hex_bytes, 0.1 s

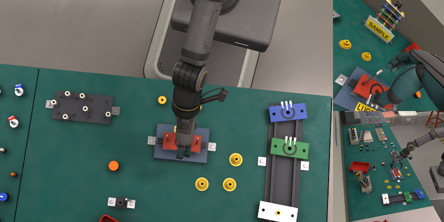R 44 1250 191, 10 99 -4, -25 -1 -97, 59, tips 13 3 104, 18 75 105, 3 75 105. Base. Camera 1344, -1 98 21, 100 1 0

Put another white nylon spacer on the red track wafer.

8018067618017FF7F25D97FF8418008007CB8008067CB800800800800
